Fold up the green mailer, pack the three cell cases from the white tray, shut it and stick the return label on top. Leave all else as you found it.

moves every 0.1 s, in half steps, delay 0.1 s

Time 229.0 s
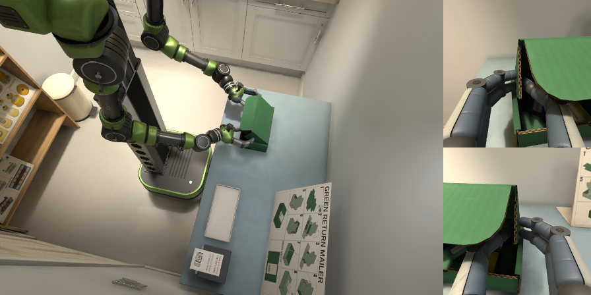C566 R532774383598516488490490401003t500490643i512511643m488509644e401722371 L544774431593515467465511407000t500508642i512493642m488494645e426721484

R458494504t500496501i500502502m500504501
R442492506t500494502i500503503m500505502
R438488507t500491502i500507503m500508502
R442478502499492508500t500484501i500515502m500515501
R449470494496486516500t500478501i500522501m500522501 Li500522488
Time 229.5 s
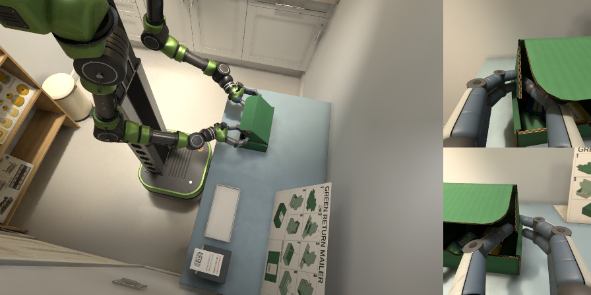C566 R524773384598516487489490401015t500484645i512515645m488515646e393719369 L544774431593515467465511407000t500508642i512493642m488494645e426721484

R456466486495480524500t500476500i500524500m500524500
R458466482494478528500i500517500
R458466482493478530500t500491500
R461464484493476531500
R478456496493474536500
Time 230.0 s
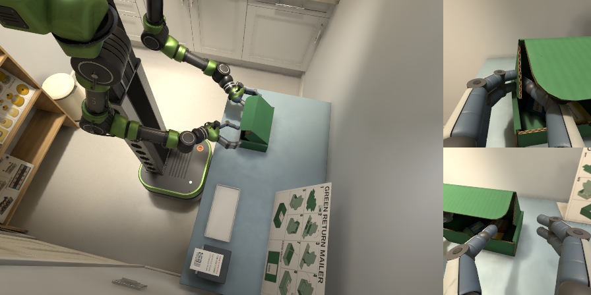C566 R515767383596529499502487401068t500457645i512541646m488542646e383715377 L544774431593515467465511407000t500508642i512493642m488494645e426721484

R499444508493472538500i500501500
R517436519492470540500
R525432524492470540500
R526430527494468540500
R529432530494468540500 Li500523487m500507497
